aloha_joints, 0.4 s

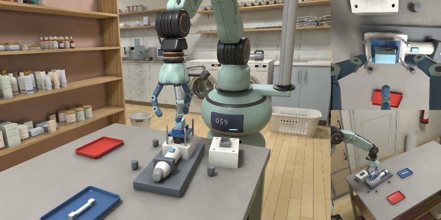R joints 5 23 101 1 47 14, 476 -43 942, 0 0 -100, 94 -33 0, 76, tips 0 -46 146, 40 23 146, -40 23 146. Torso joints 256. Base. Camera 1120 284 1145, -84 -47 -26, -48 88 -3
[0.087, 0.394, 1.766, 0.013, 0.827, 0.244, 0.53, 0.000, -0.046, 0.146, 0.040, 0.023, 0.146, -0.040, 0.023, 0.146, 0.256, 0.000, 0.000, 0.000]

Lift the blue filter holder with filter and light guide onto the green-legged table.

[0.087, 0.411, 1.777, 0.010, 0.797, 0.244, 0.54, 0.000, -0.046, 0.146, 0.040, 0.024, 0.146, -0.040, 0.023, 0.146, 0.256, 0.000, 0.000, 0.000]
